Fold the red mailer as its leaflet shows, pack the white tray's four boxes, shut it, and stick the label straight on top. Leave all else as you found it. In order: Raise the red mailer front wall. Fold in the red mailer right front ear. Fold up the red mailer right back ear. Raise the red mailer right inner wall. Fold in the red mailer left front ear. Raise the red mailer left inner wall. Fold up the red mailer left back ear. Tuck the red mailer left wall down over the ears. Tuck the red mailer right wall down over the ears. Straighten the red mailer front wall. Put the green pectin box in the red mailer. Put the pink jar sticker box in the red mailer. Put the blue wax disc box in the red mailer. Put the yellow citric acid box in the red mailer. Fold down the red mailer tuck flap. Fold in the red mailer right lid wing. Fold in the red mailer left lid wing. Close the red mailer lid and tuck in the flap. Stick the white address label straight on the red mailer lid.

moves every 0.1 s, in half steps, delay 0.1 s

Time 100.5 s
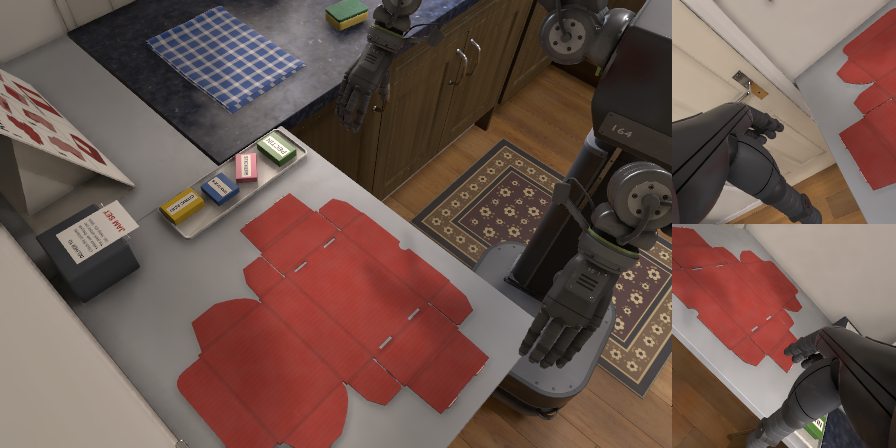C555 R510672439501600497440499420081t513490603i518589604m503590605r489590602l476588586e571576492 L560659329500600498560501580080t513510603i518411604m503410605r489410602l476412586e652616324

B518437476
B518439477
R500500490 B517443478
B517447479
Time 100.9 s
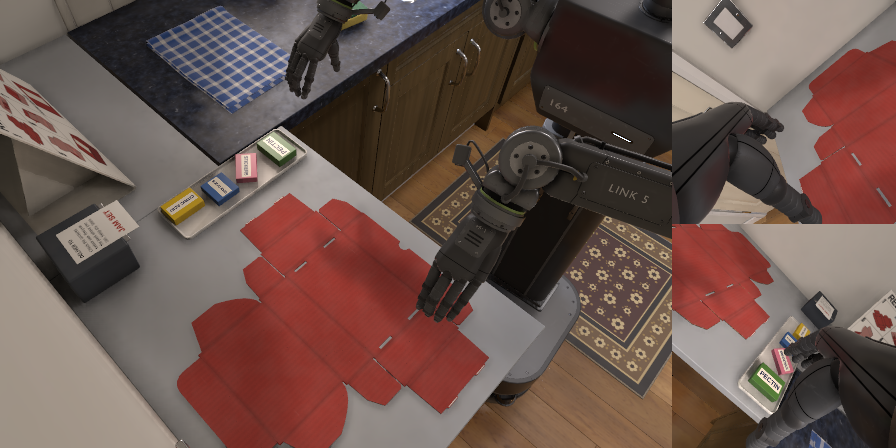C555 R489670455500600499435499424081t513490603i518589604m503590605r489590602l476588586e547576504 L532659342499600500565501576080t513510603i518411604m503410605r489410602l476412586e618617334

B516450481
R492504500 B514456483
B512463486
B509472489
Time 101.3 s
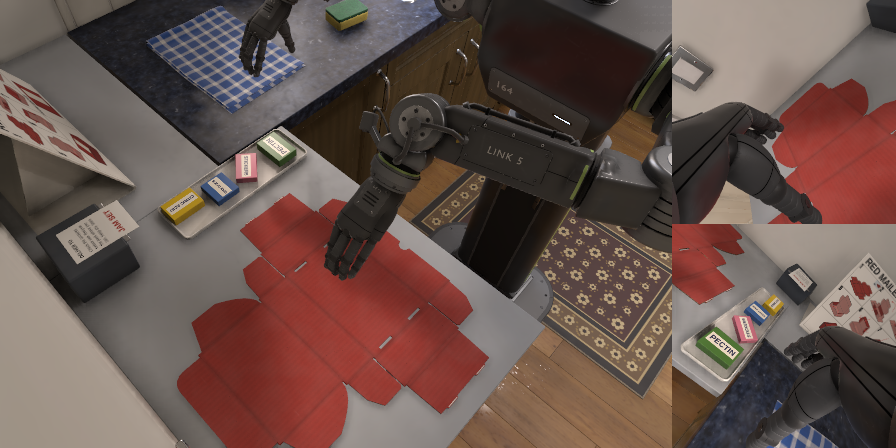C555 R468673471501600498431500428081t513490603i518589604m503590605r489590602l476588586e530576515 L505660356501600499569500573080t513510603i518411604m503410605r489410602l476412586e594617343

B506481493
B503490496
hold
hold
